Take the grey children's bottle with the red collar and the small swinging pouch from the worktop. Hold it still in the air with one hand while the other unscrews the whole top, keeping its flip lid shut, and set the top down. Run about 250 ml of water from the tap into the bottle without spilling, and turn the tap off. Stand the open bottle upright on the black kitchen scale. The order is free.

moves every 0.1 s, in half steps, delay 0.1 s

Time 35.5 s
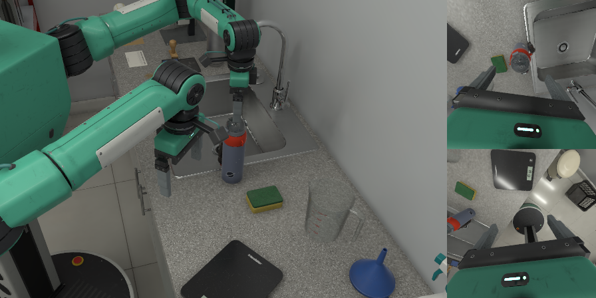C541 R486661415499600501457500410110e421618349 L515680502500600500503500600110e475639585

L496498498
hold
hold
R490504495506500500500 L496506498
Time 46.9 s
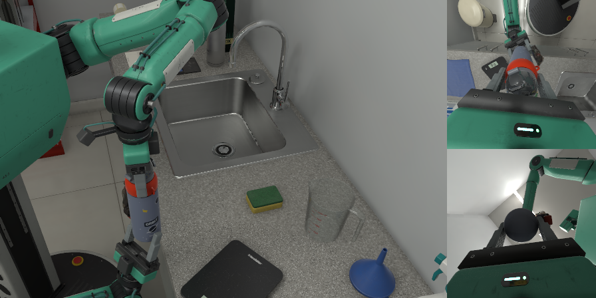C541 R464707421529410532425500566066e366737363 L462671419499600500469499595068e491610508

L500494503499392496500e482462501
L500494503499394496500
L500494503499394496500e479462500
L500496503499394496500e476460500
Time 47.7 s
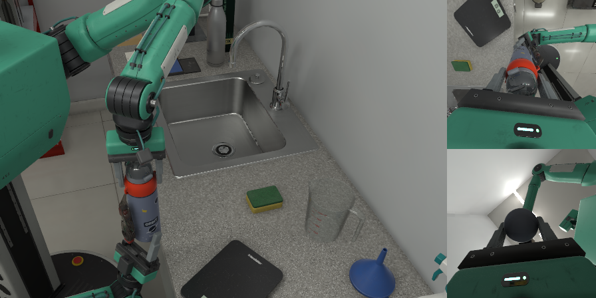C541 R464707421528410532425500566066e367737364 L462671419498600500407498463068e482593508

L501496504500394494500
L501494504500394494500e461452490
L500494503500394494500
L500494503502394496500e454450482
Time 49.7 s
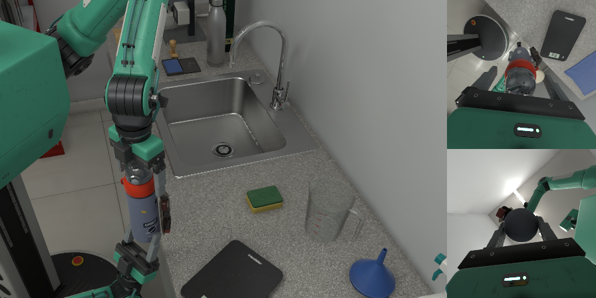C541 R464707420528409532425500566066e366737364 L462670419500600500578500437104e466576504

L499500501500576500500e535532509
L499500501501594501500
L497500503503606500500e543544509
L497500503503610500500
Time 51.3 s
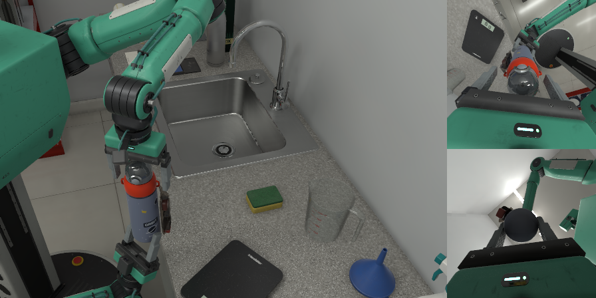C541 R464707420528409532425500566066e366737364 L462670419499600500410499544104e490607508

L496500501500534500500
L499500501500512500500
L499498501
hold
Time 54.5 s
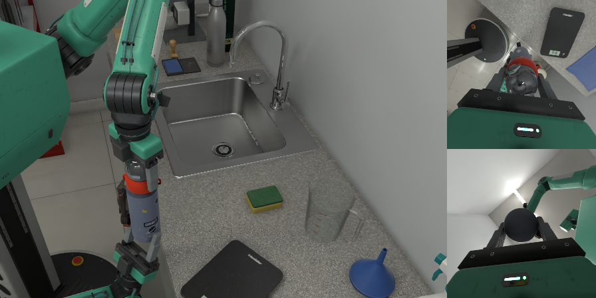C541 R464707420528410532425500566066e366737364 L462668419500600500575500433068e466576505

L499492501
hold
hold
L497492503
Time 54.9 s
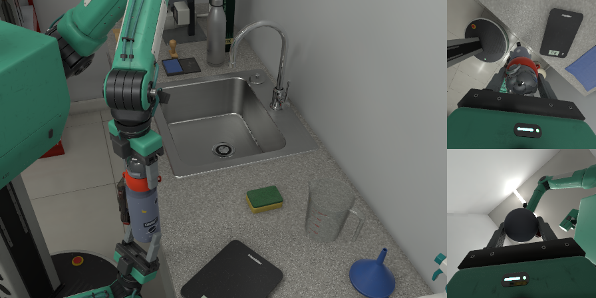C541 R464707420528409532425500566066e366737364 L462667419500600500574500433068e466576506

L497484503
L497478503
L497480503500502500500
L499488501500520500500
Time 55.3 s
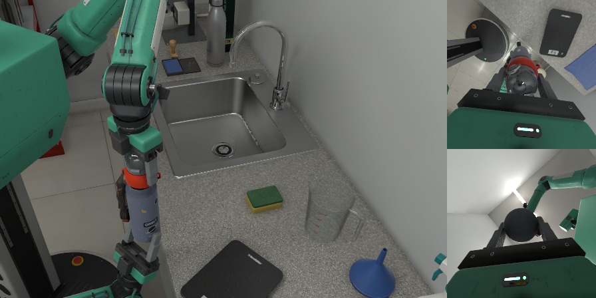C541 R464707420528409532425500566066e366737364 L462664419500600500574500433068e465575507

L499494501500544500500e520518501
L499500501503572500500
L499500501503594500500e541538503
L499500501501604501500
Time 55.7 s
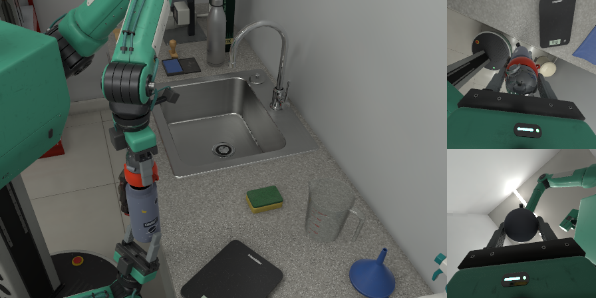C541 R464707420528409532425500566066e366737364 L462664419500600500535500406068e471580508

L497498503501602501500e539544505
L497498503500584500500
L496498501501560499500
L496498501501534499500
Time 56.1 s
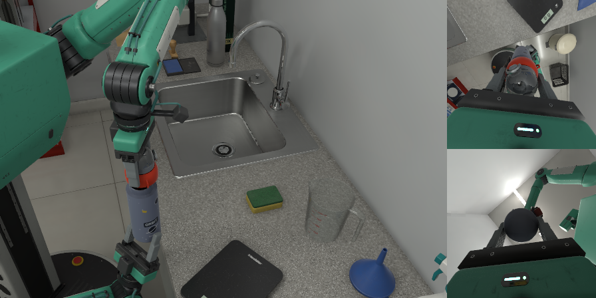C541 R464707421528409532425500566066e366737364 L462664419500600500476500403068e477587509

hold
L499498501
hold
L501498504500502500500
L512498516500510500500
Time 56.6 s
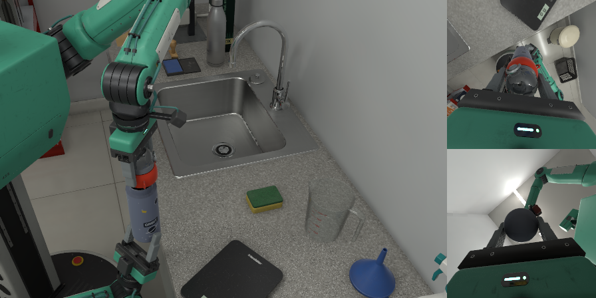C541 R464707420528409532425500566066e366737364 L462664419500600500470500405068e478588509

L524498529500518500500
L539498546500528500500e519520548
L549500556501534501500e520524557
L551502559501538501500e521530562
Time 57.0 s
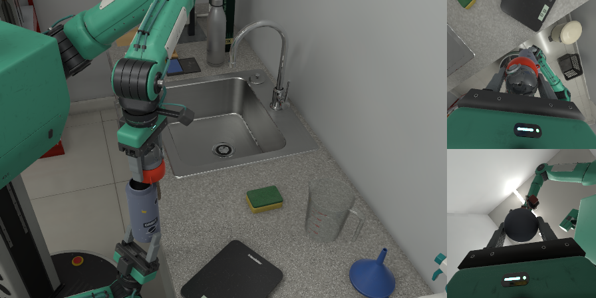C541 R464707420528409532425500566066e366737364 L469663425500600500456500410068e481592519

L553506560503538500500e521536562
L558514563501538499500e520540563
L564524569501536499500e518544570
L566532575500536500500e515548573
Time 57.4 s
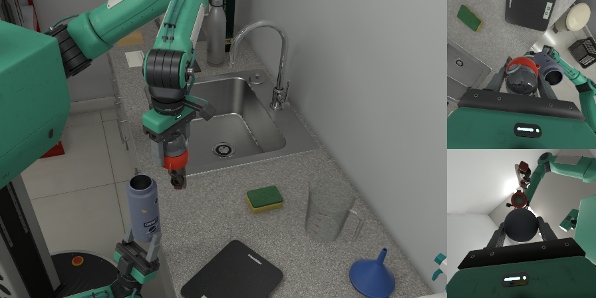C541 R464707420528409532425500566066e366737364 L481666438500600500433500426068e486600533

L567540577501536501500e513550570
L569542575501536499500e508550565
L569542575501536499500e506552565
L569540575501536499500e500548562
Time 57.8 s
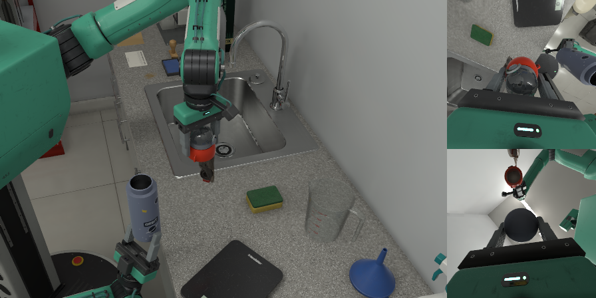C541 R464707421528409532425500566066e366737364 L496675454500600500416500446068e487610548

L569540575501536501500e498544557
L568540574501536501500e496544552
L569542575501536499500e495542548
L569542575501536499500e492540545
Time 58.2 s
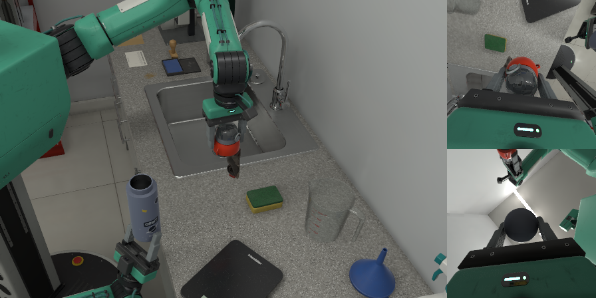C541 R464707421528409532425500566066e366737364 L511684469499600500405499470068e486619560

L568540574501536499500e493538539
L568540574500536500500e493536534
L568540574500536500500e493532528
L569542575501536499500e493532525
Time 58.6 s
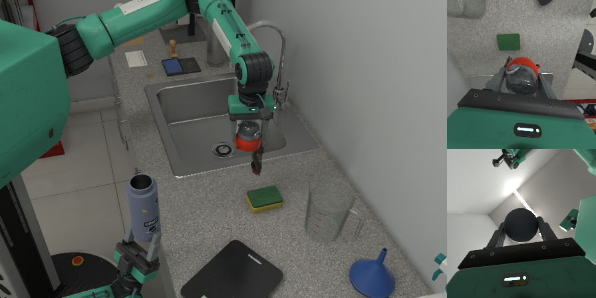C541 R464707421528409532425500566066e366737364 L527693485499600500400499495068e484627568

L566540572501536499500e496526517
L550540563501534499500
L525538548501530499500
L482534516501518499500
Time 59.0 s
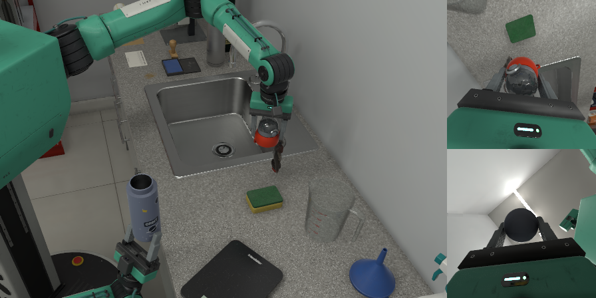C541 R464707421528409532425500566066e366737364 L540702499499600500402499520068e483632573

L443526485
L423524470
L422526468
L426534470499500501500e501504499
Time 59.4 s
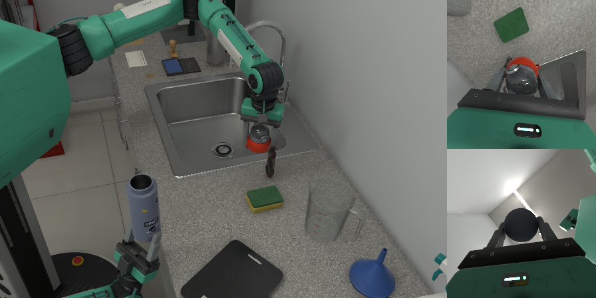C541 R464707421528409532425500566066e366737364 L529708497501600501403501525068e482634575

L429548473
L436554475
L439552475
L444558478
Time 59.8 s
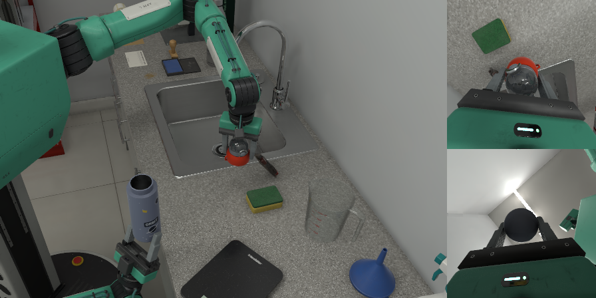C541 R464707421528409532425500566066e367737364 L517717492500600500403500525068e482636575

L450562481
L462566486e517518477
L474564489e515516481
L483560494e514520482
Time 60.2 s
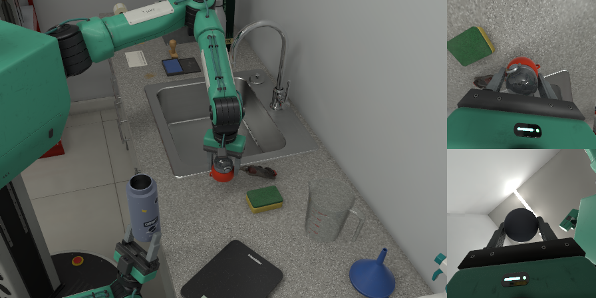C541 R464707421528409532425500566066e366737364 L507730488500600500403499525068e485640572

L489554497e512520484
L493544498
L496532498
L497516500
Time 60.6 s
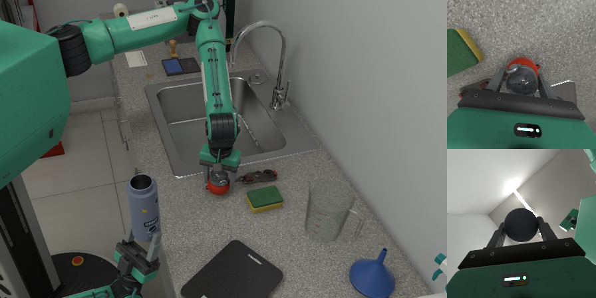C541 R464707421528409532425500566066e366738364 L505743487499600500403499525068e487645568

L497504500499502499520
hold
hold
hold
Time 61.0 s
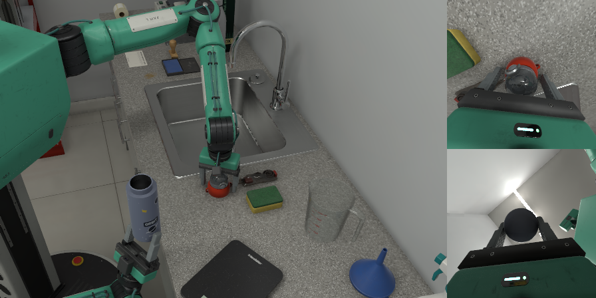C541 R464707421528409532425500566066e366738364 L505744488500600499403500526088e487645569

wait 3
L499498499
L497498497
hold
hold
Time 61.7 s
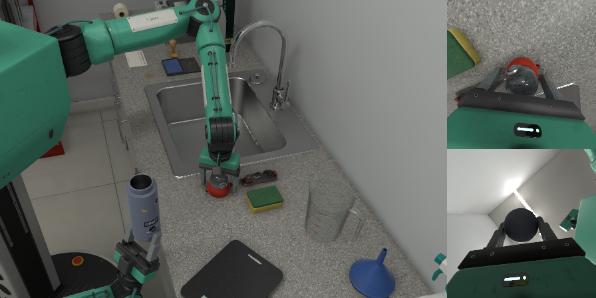C541 R464707421528409532425500566066e366738364 L505744487500600499403500526088e487645568

hold
L497478497
L497456497
L496430496
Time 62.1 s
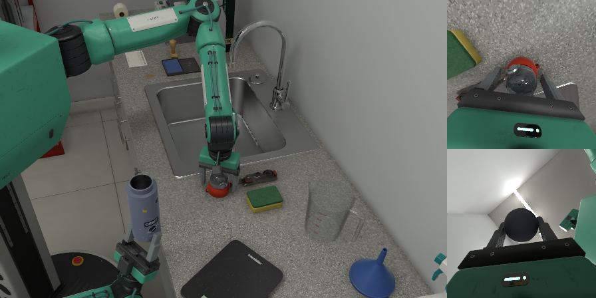C541 R464707421528409532425500566066e366738364 L505740487500600499403500526088e487644569

L490414493500498500500e491466508
L476408476494492500500e491464508
L462410459487486498503
L451418444482482498500
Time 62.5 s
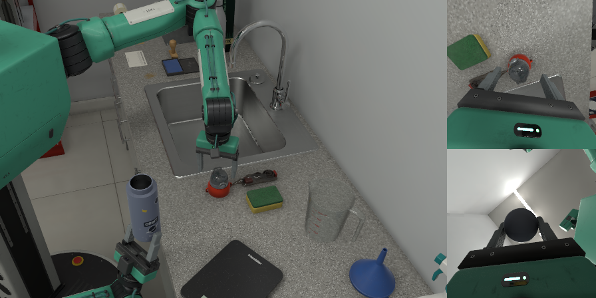C541 R464707421528409532425500566066e366738364 L502725484500600497403501522090e485638572

L445424437480480499500
L442428434480480499500e503476492
L442428434479480498500e505474485
L442426434479480498500e507474480
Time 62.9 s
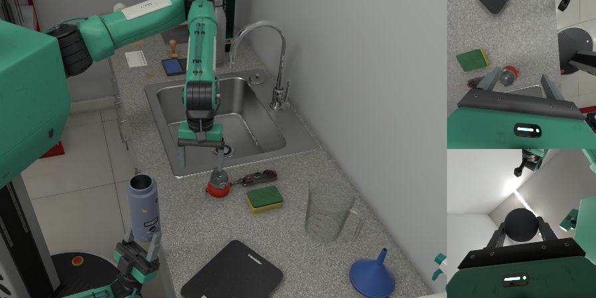C541 R464707421528409532425500566066e367737364 L489707470504598481400505506091e484633571

L443428435477480499504e507472478
L442428434477480499500
L443426435479478500500
L443426435480480499500
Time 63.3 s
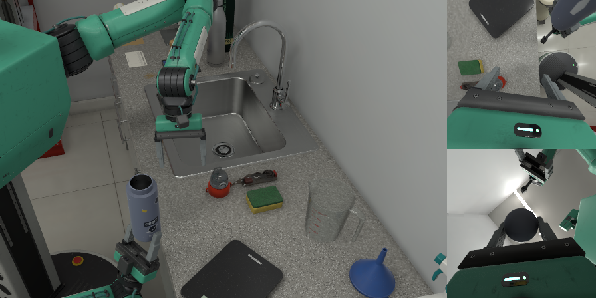C541 R464707421528409532425500566066e367737364 L478692457508594468401505490095e486626565

L443424435479480498503e509456454
L443426435479480498500e508452449
L443426435477478499500e505450444
L443426432477478499500e506448438
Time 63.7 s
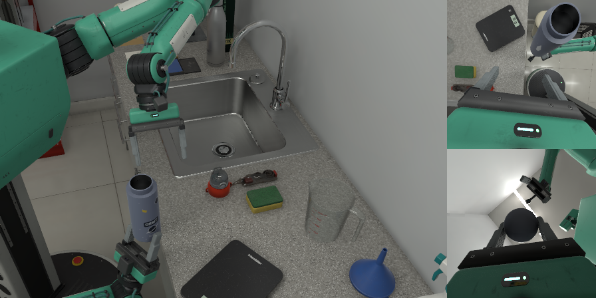C541 R464707421528409532425500566066e366737364 L467677444515589456403504474098e487616555

L448432431479480498500e504448431
L462462429482484498500e508464422
L481496426487488498503e515484416
L503528432e522508423
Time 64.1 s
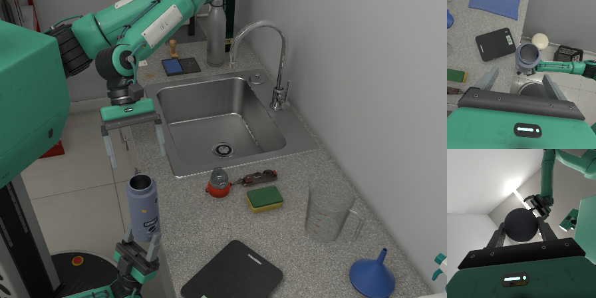C541 R464707421528409532425500566066e366738364 L459669429522583448408501462101e489608539

L517548441497498500500e523524436
L517552457e520528454
L513544469
L508534476
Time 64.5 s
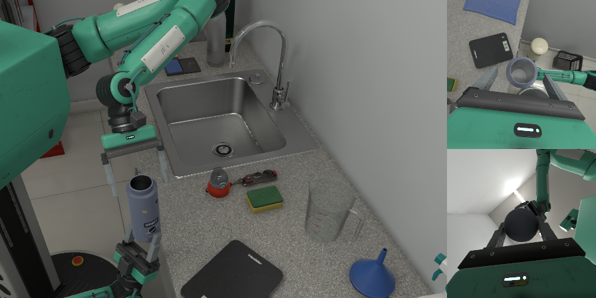C541 R464707420528409532425500566066e367738364 L462678419522582448408500461101e492611529

L507530480
L503518489
hold
hold
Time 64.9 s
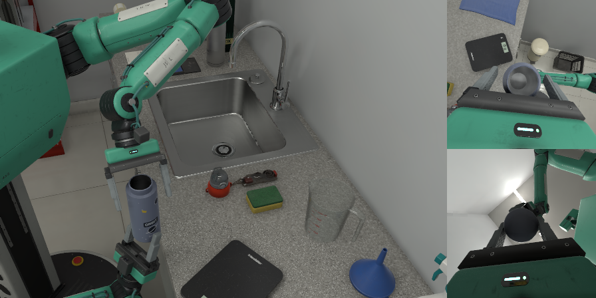C541 R464707420528409532425500566066e366737364 L463683416522582447408500461101e494615524

L497498503500500500460
L497498503500500500460
L497500500500500500460
L497500500500500500460
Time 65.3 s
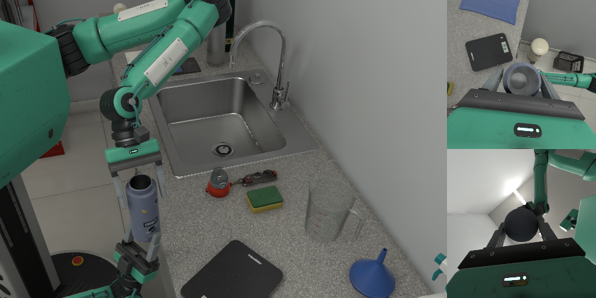C541 R464707420528409532425500566066e366737364 L463683416522582447408500461067e494615524

L499498501500500500490
L499498501500500500490
L497498500500500500490
L497500500
hold
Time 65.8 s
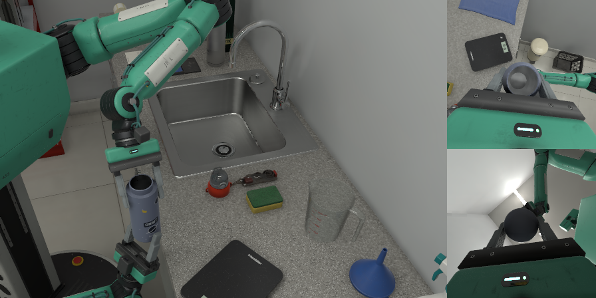C541 R464707420528409532425500566066e366737364 L463683416522582447408499461066e494615524

hold
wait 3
R499496501500500500528
hold
hold
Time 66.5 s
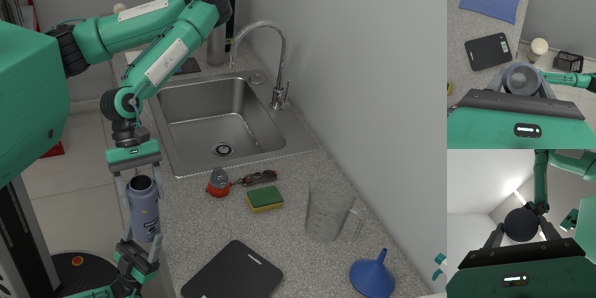C541 R464707421528409531425500566087e366737364 L463683416522582447408499461066e494615524

hold
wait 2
R494506497500500500503 L505496512499498499500
R489516491e499496493 L520496531499492499500
R481532482500500500505 L539496554500486500500
